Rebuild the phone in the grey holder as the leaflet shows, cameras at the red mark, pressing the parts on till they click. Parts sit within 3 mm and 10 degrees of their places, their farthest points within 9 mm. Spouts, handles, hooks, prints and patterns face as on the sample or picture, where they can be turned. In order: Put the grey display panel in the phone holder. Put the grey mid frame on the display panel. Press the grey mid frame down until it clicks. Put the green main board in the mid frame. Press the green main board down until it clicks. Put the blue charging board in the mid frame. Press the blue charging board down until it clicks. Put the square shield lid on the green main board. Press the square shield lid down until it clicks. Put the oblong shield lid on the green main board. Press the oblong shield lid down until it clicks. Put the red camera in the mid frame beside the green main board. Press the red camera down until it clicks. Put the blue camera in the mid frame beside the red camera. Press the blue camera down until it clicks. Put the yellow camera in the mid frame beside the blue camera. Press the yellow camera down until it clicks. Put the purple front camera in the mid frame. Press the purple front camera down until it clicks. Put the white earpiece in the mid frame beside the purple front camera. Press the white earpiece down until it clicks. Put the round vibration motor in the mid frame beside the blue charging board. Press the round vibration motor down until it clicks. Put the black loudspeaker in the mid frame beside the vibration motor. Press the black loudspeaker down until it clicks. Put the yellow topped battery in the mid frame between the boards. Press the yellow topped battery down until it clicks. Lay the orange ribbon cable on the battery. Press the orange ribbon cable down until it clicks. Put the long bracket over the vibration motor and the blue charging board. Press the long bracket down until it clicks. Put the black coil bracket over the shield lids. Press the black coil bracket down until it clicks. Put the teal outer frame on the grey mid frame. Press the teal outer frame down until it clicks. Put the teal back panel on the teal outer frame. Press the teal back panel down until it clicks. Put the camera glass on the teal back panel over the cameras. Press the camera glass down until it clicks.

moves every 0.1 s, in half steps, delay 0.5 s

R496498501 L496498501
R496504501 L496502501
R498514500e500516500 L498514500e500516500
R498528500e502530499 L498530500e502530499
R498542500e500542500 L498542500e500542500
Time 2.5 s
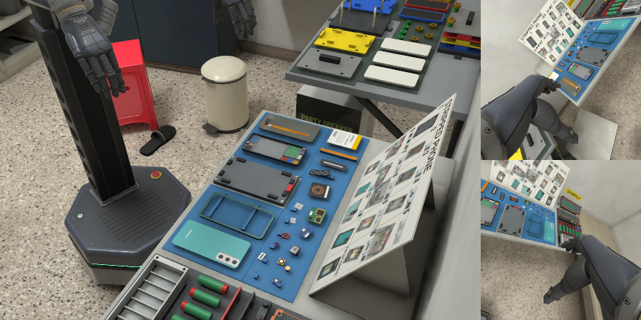C543 R423637466500600500563500422096t515488623i521606624m504606625r487607622l472604602e400635542 L488647540500600500437500578096t515512623i521394624m504394625r487393622l472396602e468646620

R498552500e493548503 L498550501e491548502
R496548501e496546501 L496546501e494546501
R495542503e498544500 L496540501e498542500
R496538501e500540500 L496538499e500540498
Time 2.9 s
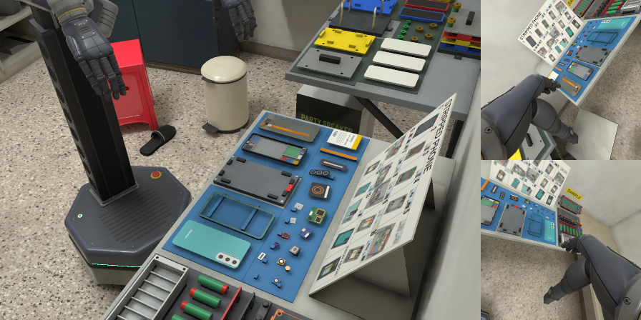C543 R423639466500600500563500422096t515488623i521606624m504606625r487607622l472604602e400636542 L488650540500600500437500578096t515512623i521394624m504394625r487393622l472396602e467647620

R498536500e502538499 L498538500e502538499
R498538500e502538499 L498538500e502538499
R496538501e502538499 L498536501e502538499
R496538501e500540500 L496536501e502540499
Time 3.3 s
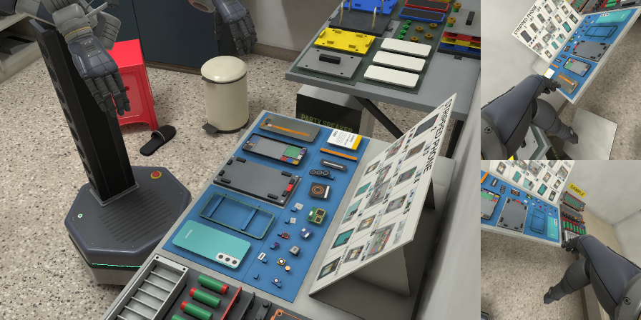C543 R423650466500600500563500422096t515488623i521606624m504606625r487607622l472604602e399646543 L488660540500600500437500578096t515512623i521394624m504394625r487393622l472396602e466657621

R498534501e502536499 L496534501e506536499
R498524500e507528496 L496524499e513528497
L498508500
hold
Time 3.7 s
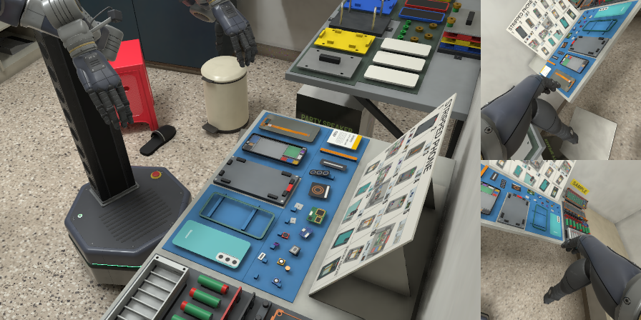C543 R423659466500600500563500422096t515488623i521606624m504606625r487607622l472604602e400655542 L488669540500600500437500578096t515512623i521394624m504394625r487393622l472396602e466666621

hold
hold
R496500501
B501499501
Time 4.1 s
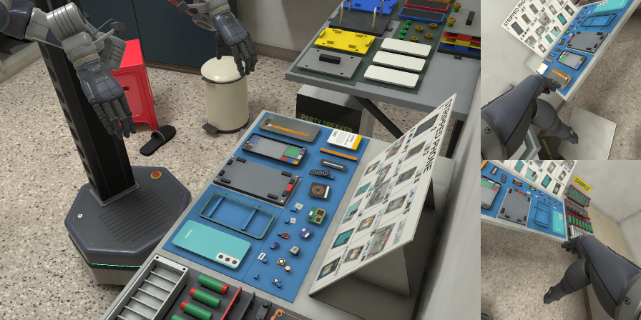C543 R423665466500600500563500422096t515488623i521606624m504606625r487607622l472604602e400663542 L488676540500600500437500578096t515512623i521394624m504394625r487393622l472396602e467674620

B506496505
B516491512
B527484520
B537478528
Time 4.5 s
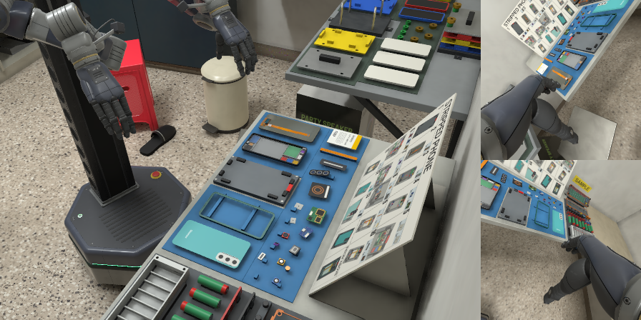C543 R423665466500600500563500422096t515488623i521606624m504606625r487607622l472604602e401663542 L488675540500600500437500578096t515512623i521394624m504394625r487393622l472396602e468674620

B545474534
B551472538
B555470541
B556469542
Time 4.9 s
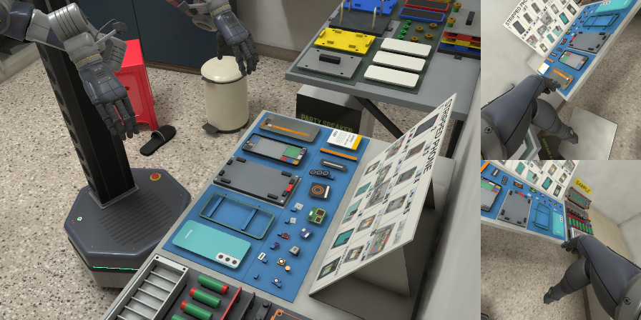C543 R426664463500600500564500424096t515488623i521606624m504606625r487607622l472604602e402663539 L489675539500600500435500576096t515512623i521394624m504394625r487393622l472396602e467674619

B554469541
B551471539
B545475535
B538479529
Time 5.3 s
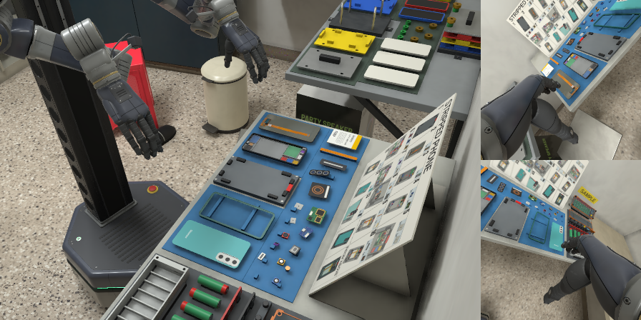C543 R442665446500600500572500431096t515488623i521606624m504606625r487607622l472604602e409663521 L497675528500600500428500569096t515512623i521394624m504394625r487393622l472396602e467674607

B529483522
B519489514
B508495507
B508498506
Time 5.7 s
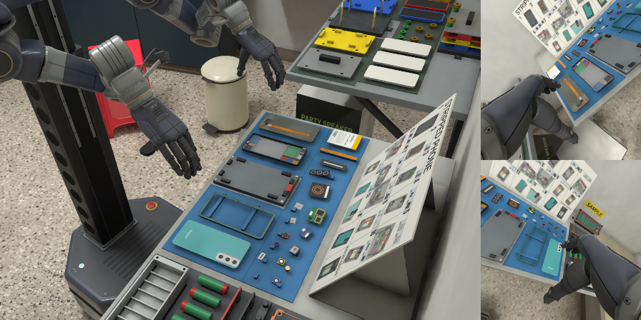C543 R463665429500600500580500440096t515488623i521606624m504606625r487607622l472604602e420663500 L507675518500600500420500560096t515512623i521394624m504394625r487393622l472396602e467674592

B518497512
B532494521
B541492527
B544492528
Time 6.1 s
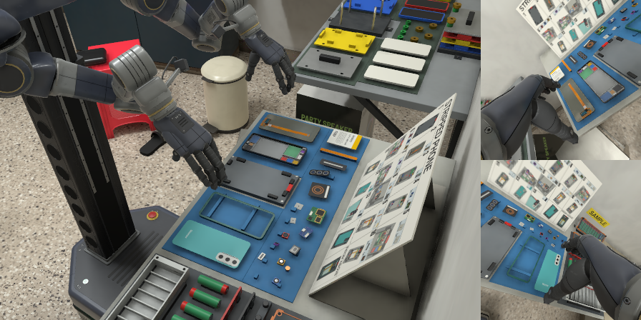C543 R474665422500600500584501445096t515488623i521606624m504606625r487607622l472604602e428663489 L513675513500600500416500555096t515512623i521394624m504394625r487393622l472396602e468674584

B539493524
B528495518
L488494509 B513498509
hold
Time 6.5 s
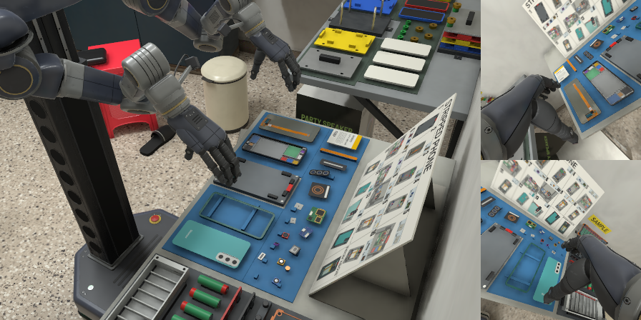C543 R484664422500600499586500449096t515488623i521606624m504606625r487607622l472604602e434663485 L518675514500600499414500551096t515512623i521394624m504394625r487393622l472396602e471674582

hold
hold
hold
hold
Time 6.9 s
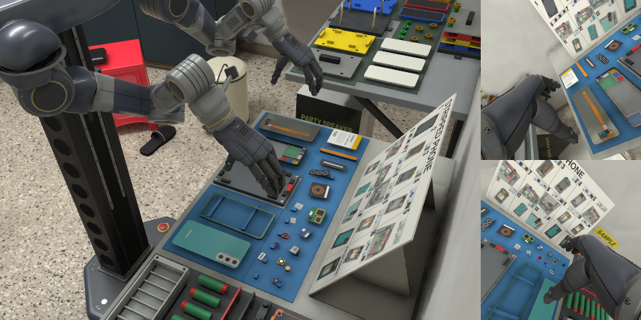C543 R503665416499600500589501455096t515488623i521606624m504606625r487607622l472604602e449663477 L531676511499600500411499545096t515512623i521394624m504394625r487393622l472396602e478674576

hold
hold
hold
hold
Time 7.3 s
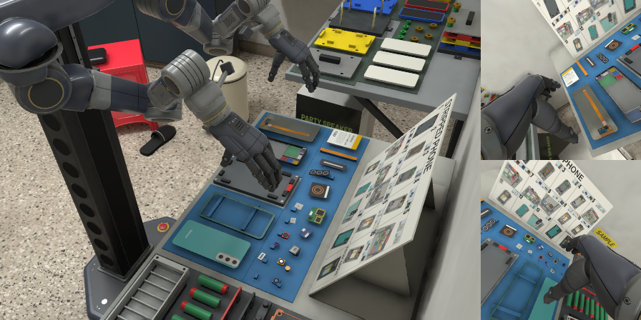C543 R500664418500600500589500455096t515488623i521606624m504606625r487607622l472604602e449663477 L529675512500600500411500545096t515512623i521394624m504394625r487393622l472396602e478674576

hold
Ri499500500m500496500
Ri497500500m500476497r500484501l500495502
Ri496500500m501449480r500456492l502471507
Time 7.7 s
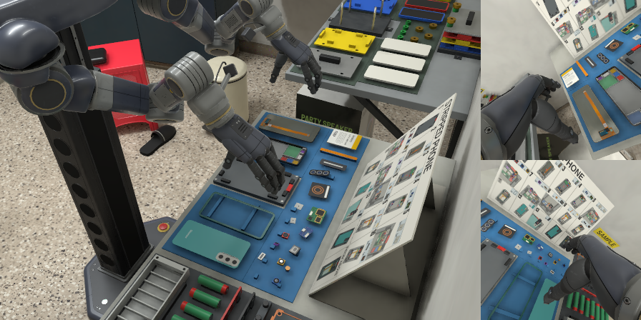C543 R501665417500600500589500455096t515488623i521606624m504606625r487607622l472604602e449663477 L530675512500600500411500545096t515512623i521394624m504394625r487393622l472396602e478674576

Ri495500500m502445456r502438465l506442491
Rm502465456r503452448l507441463
Rm501488473r502478457l505467455
Rm501497492l501493466
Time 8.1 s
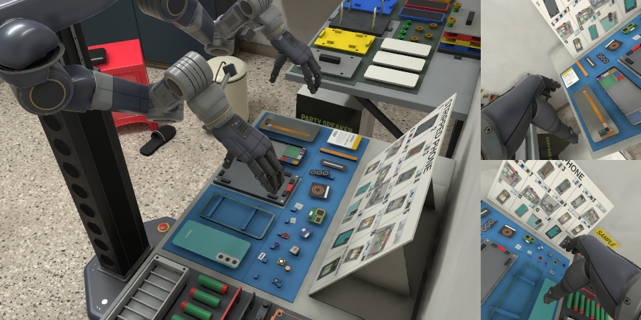C543 R501665417500600500589500455096t515488623i521606624m504604625r487606622l472604602e449663477 L530675512500600500411500545096t515512623i521394624m504394625r487393622l472396602e478674576

Rm500499495r500500495l500500489
Rr500500498l501500496
Rr500500498l500500498
R499498498l500500498
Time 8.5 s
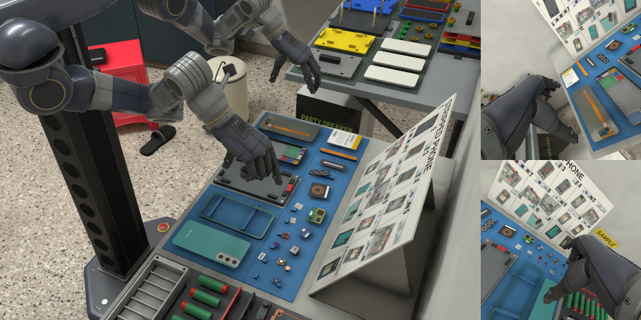C543 R501665417500600500589500455072t515488623i515605624m506545581r490540580l479539583e449663477 L530675512500600500411500545096t515512623i521394624m504394625r487393622l472396602e478674576

R501492496499500496500r500500498l500500499
R506482493498498491500e507502489
R509472490497496487500r500501499e509508479
R514464485496494483500e513508472
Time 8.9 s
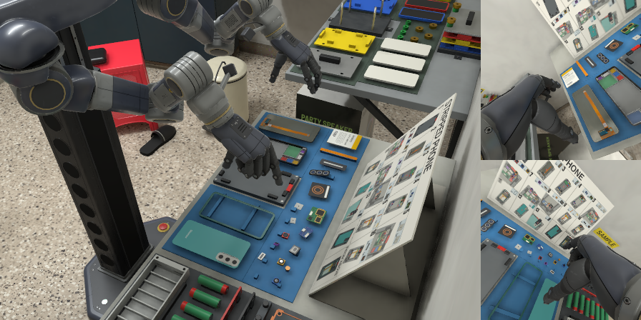C543 R501665417500600500589500455072t515488623i515605624m506544575r490540569l479538561e449663477 L530675512500600500411500545096t515512623i521394624m504394625r487393622l472396602e478674576

R516454483495492478500e516506467
R517444481493490476500e519506461
R516434483490488473500e519508455
R516426485486486470500e516510448
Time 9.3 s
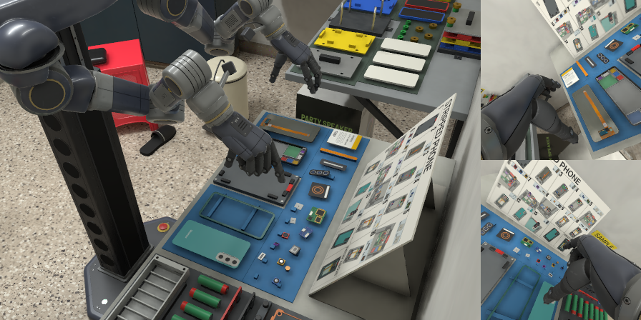C543 R503662416504600499590496456072t515488623i515605624m506544574r490539567l479539560e450663476 L530675512500600500411500545096t515512623i521394624m504394625r487393622l472396602e478674576

R513422489485482468500e516512440
R509420496483480467500e514514433
R503420503479476468500e511514429
R497422512474472471500e506514423
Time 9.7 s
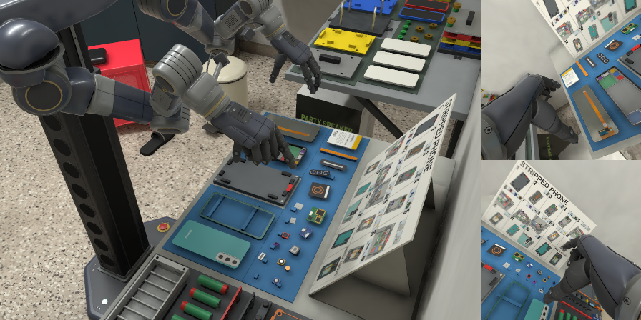C543 R508651412520598495590479462072t515488623i515605624m506544574r490540566l479539560e453664469 L530675512500600500411500545096t515512623i521394624m504394625r487393622l472396602e478674576

R491430522471468475500e500514420
R486442536468464478500e495514417
R481456547467460482500e487516415
R477472556466458488500e481514413
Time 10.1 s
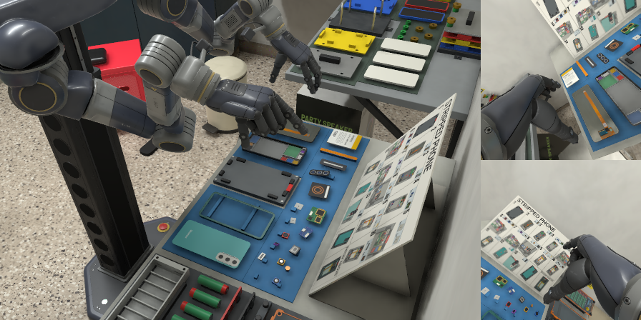C543 R512634411543589487587455479072t515488623i515605624m506544574r490540566l479539560e457667456 L530675512500600500411500545096t515512623i521394624m504394625r487393622l472396602e478674576

R480490559464458494500e475510412
R491506557467460501500e473506414
R505518548472464506500e472498417
R518528539477470511500e471492421
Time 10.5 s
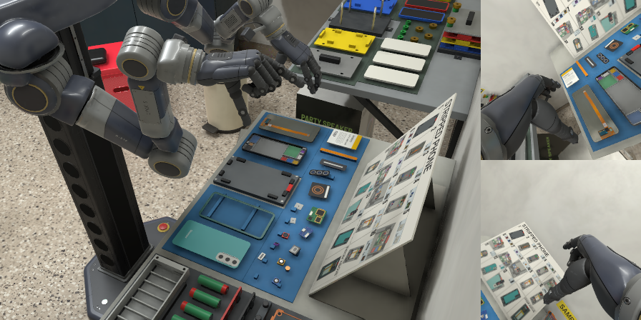C543 R511619417562576481578439512072t515488623i515605624m506544574r490540566l479539560e457669439 L530675512500600500411500545096t515512623i521394624m504394625r487393622l472396602e478674576

R522542530482474516500e468488425
R518554521485478521500e465486428
R513566513488480524500e463486432
R509576506494482527500e456486432
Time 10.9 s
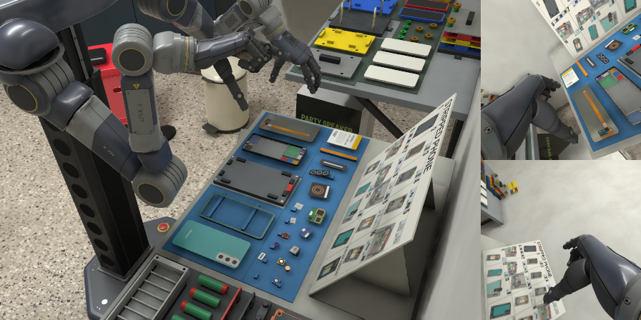C543 R509618429570570482567446550072t515488623i515605624m506544574r490540566l479539560e453671420 L530675512500600500411500545096t515512623i521394624m504394625r487393622l472396602e478674576

R503584497497486530500e453486438
R496588489499490531500e451486445
R490590483501494531500e450486449
R483588477505498532500e449486455
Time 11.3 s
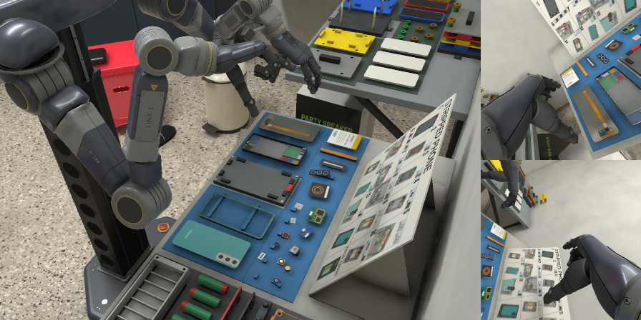C543 R513629435562576484563463569072t515488623i515605624m506544574r490540566l479539560e446668404 L530675512500600500411500545096t515512623i521394624m504394625r487393622l472396602e478674576

R479586475507500530500e449486461
R475580474508502529500e452486466
R471574473508504527500e456486469
R471568473509506525500e459488474
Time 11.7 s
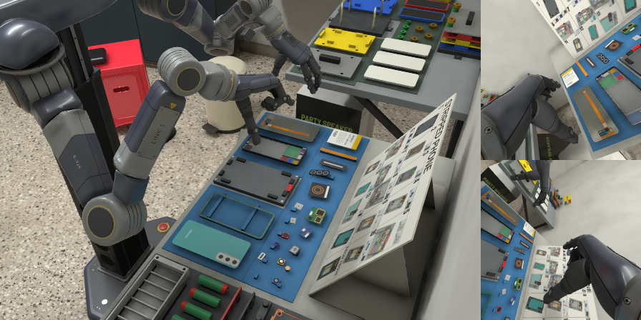C543 R513648434545588487562479575072t515488623i515605624m506544574r490540566l479539560e436665390 L530675512500600500411500545096t515512623i521394624m504394625r487393622l472396602e478674576

R471562475509506523500e464488479
R472552477508506520500e469488484
R476542480506506518500e474490488
R479534485505506514500e479492491
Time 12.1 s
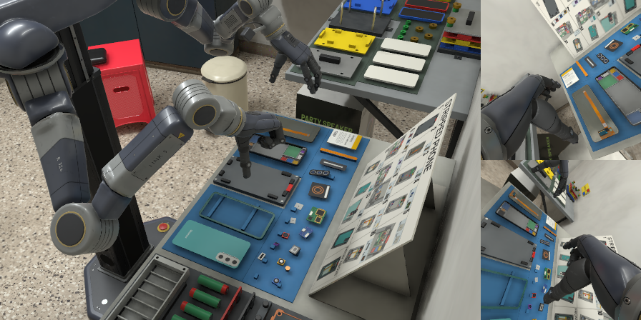C543 R507667429524597491566490574072t515488623i515605624m506544574r490540566l479539560e425662381 L530675511500600500411500545096t515512623i521394624m504394625r487393622l472396602e478674576

R482526490506504510500e483494492
R487518493504504507500e489496495
R493508496
hold
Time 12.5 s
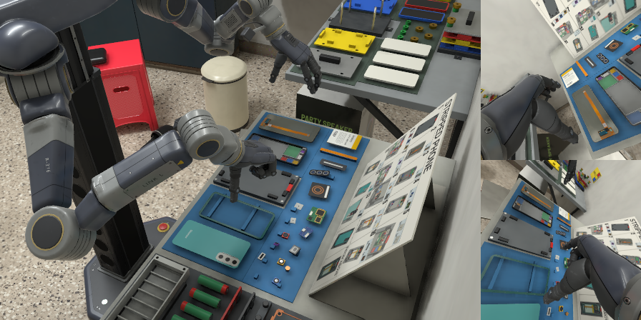C543 R501680424507600497571497571072t515488623i515605624m506544574r490540566l479539560e417660377 L530675511500600500411500545096t515512623i521394624m504394625r487393622l472396602e478674576

hold
hold
hold
hold
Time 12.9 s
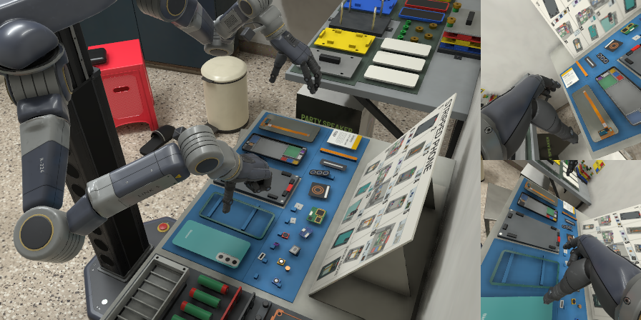C543 R498686422500600500573500568072t515488623i515605624m506544574r490540566l479539560e412658375 L530675511500600500411500545096t515512623i521394624m504394625r487393622l472396602e478674576

R496498499
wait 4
R498498501504500501500t500508502i500486502 L498502500500506500500t500496501i500505501m500505500r500505500l500503502
R498500500510500502500t500512501i500483498 L497506497500514498500
R499510498514500503500t500511501i500485496 L497510497500526498500i500506501m500505500r500505500l500503502
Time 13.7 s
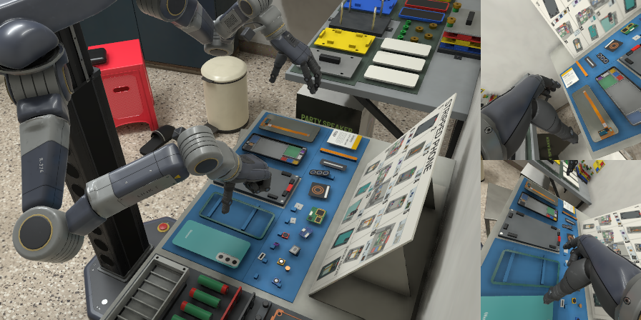C543 R497686422500600500573500568072t515488623i515605624m506544574r490540566l479539560e412658375 L530675511500600500411500545096t515512623i521394624m504394625r487393622l472396602e478674576

R499522498512500501500t500510498i500488486 L495516495500536498500t500497501i500501500m500501500r500504500l500503502
R498534500508500500500t500509494i501488485 L493522494500546498500t500492501i500503500m500501500
R498540501t500512486i501489488 L492526492501554496500t500497500i500501500m500503500
R498534501t501511484i501497495 L494526492501560496500t500496501i500502501m500502500
R498522500t501511488i501497499 L494528492501562496500t500502499i500499500m500502500e498494510
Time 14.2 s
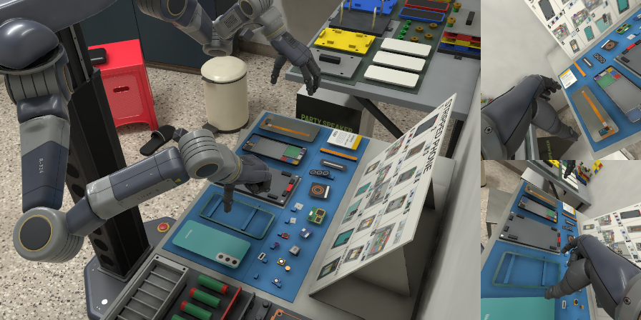C543 R497686422499600505573498568055t515497625i515590624m506544574r490540566l479539560e412659375 L529676511500600500414500552095t515508624i521399625m504398625r488398622l472398604e477674576

R498510500t499500501i500497500 L494528492501564496500e506490510
Rt499501504i501493499m500500498r500500498l500501498 L494528492501564496500e513490505
Rt500502498i500499500m501500500r500500499l500501500 L492528492501564496500e522488503
Rt501502495m500500501 L492530492501564496500e527488500
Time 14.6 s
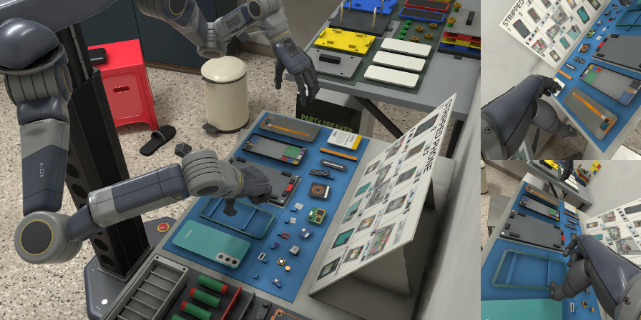C543 R497694422498599510573494568033t516511615i516575608m506544574r490540566l479539560e409664378 L528681509502600501439501579087t515503625i521402625m504401625r488401622l472401605e472676577

Rm500500501r500500501l501500501 L494528492501562496500e531486497
Rt500502498 L494526492501558496500e534486496
Ri500498499 L495524495501550496500e530488493
Rt500506499i501495499m500500497r500500498l500500498 L495524495501540496500e525490491
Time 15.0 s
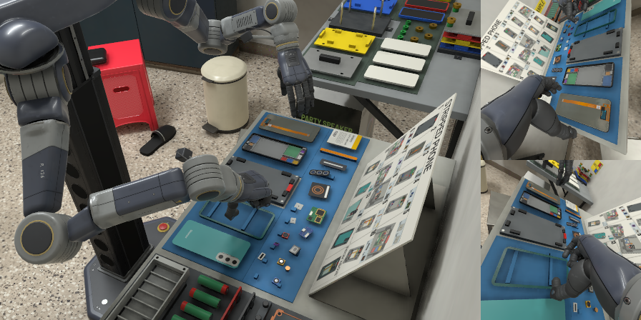C543 R497696422498599510573494568027t515515612i517571607m506544573r490540565l478539559e409666379 L528688507505600499482501598088t515504624i521401626m504402625r488401622l472401605e473674579

Rt500501500i500499500m500500499r500500499l500499500 L497522497500528498500
Ri499502501m500500501r500500501 L498518500500518498500
Rm500500502r500500501l500500501 L498510500500510498500
Ri500502500
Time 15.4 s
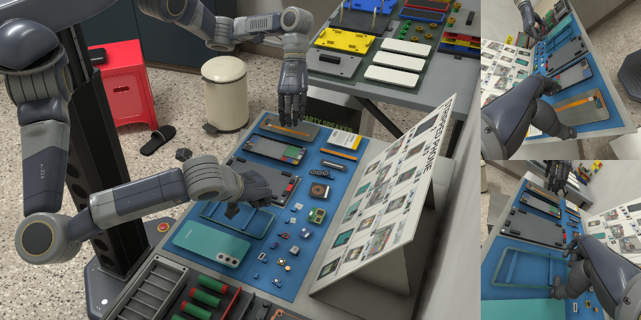C543 R497696422498599510573495568024t516519606i517573608m506544574r490540566l479540560e409666379 L526694506507600497527501596088t515504624i521401626m504402625r488401622l472401605e480671578

hold
hold
hold
hold
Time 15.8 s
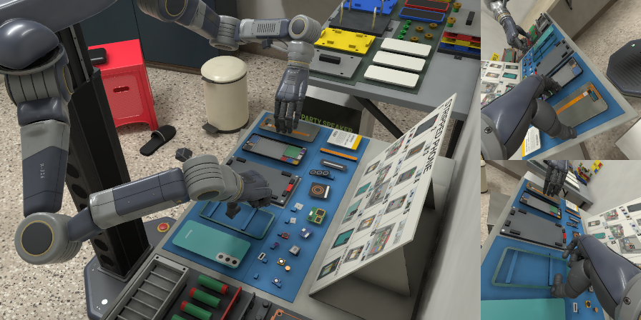C543 R497696422498600510573495568022t516521606i517572608m506544574r490540566l479539560e409666379 L526699505508600496545500589088t515504624i521401626m504402625r488401622l472401605e483670577

L498498501
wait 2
L498502500
L498508500
L500516502
L501520502498498500500
L500520502
L500518502
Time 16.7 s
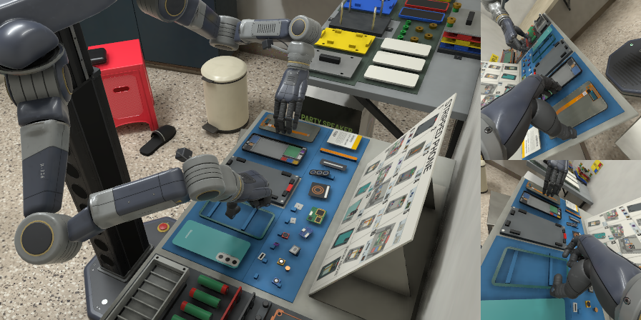C543 R497696422498599510573495568023t516520606i517573607m506544574r490540566l479539560e409666379 L526699505508600496546500589088t515504624i521401626m504402625r488401622l472401605e483670577

L500516500500500500500
L500510500
L498504500
hold
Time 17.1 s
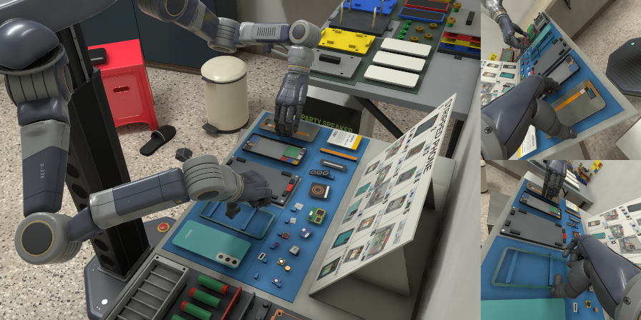C543 R497696422498599510573495568023t516520606i517573607m506544574r490540566l479539560e409666379 L527703505508600496545500589088t515504624i521401626m504402625r488401622l472401605e482671576

hold
hold
Lt500494500i500505500m500505500r500505500l500502501
hold
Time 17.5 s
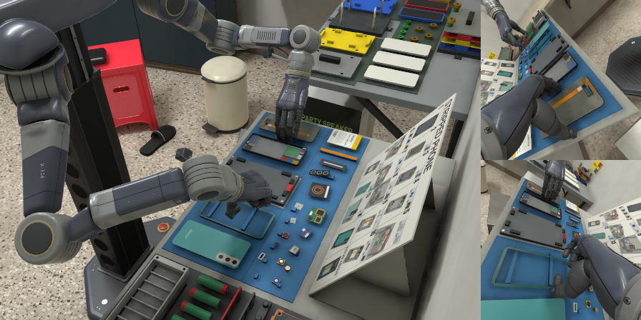C543 R497696422498599510573495568023t516520606i517573607m506544574r490540566l479539560e409666379 L527706505508600496545500589088t515504624i521401626m504402625r488401622l472401605e481673575

Lt500494500i500504500m500505500r500505500
Lt500494500i500504500m500505500r500505500l501503501
Lt499494500i500504500m500505500r500505500
Lt499494500i500504500m500505500r500505500
Lt500499500i500504500m499500500r500505500l500505502
Lt500494500i500501500m500501500l500507502
